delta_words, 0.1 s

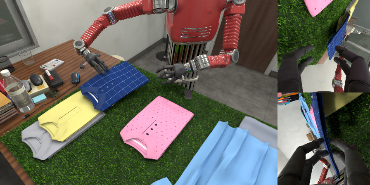R -200 586 841, 71 34 -61, -2 88 47, 8, tips 19 -6 146, 18 19 145, -18 30 146, -18 6 140. L 129 605 806, -88 47 8, -46 -81 -36, 59, tips 18 38 147, 18 -37 146, -18 -38 146, -18 38 146. Camera 692, 0 67 74, 100 0 0

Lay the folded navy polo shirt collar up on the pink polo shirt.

R right 6 up 12 near 1 tipaway 2 tipright 4 close 8t500520488i500480491m500475492r500511493 L left 8 down 10 near 1 tipaway 0 open 1t500500500i500500500m500500500r500500500
